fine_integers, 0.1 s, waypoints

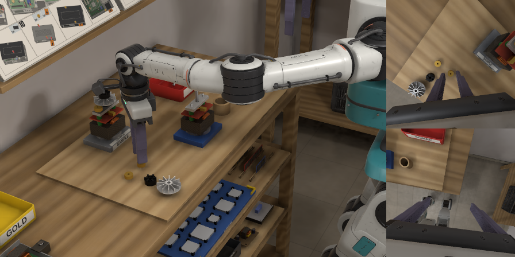R 355 -153 205, 0 0 -100, 0 -100 0, 128. L 547 426 46, 0 0 -100, 71 -70 0, 34. Base. Camera -198 1517 955, 40 -74 -54, -89 -46 -3
35509,-15332,20461,-31414,18,4,12800,54706,42638,4647,28971,12130,35,3392,0,0,0

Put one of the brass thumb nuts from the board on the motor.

35520,-15342,20510,-31414,19,5,12800,54694,42576,4370,28944,12130,74,3392,10,2,-3
